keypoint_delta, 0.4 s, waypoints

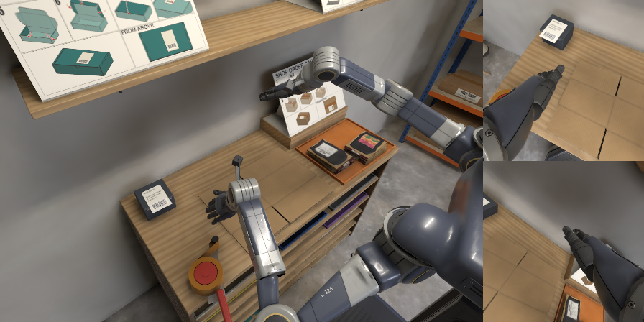R 136 544 774, 0 100 0, -63 0 78, 30, tips 56 104 75, 27 145 96, 4 153 102, -17 145 98, -39 120 88. L -12 755 563, 42 80 44, 91 -41 -12, 28, tips 56 -104 74, 27 -141 100, 4 -153 102, -18 -144 98, -40 -123 85. Base. Camera 932, 0 70 71, 100 0 0

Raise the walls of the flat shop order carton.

R500501500497500503503500496t500500500i499500501m500499500r500500500l500502497 L476554473532374566556418566t498500500i500497496m500501501r500500500l500500500 B500500500
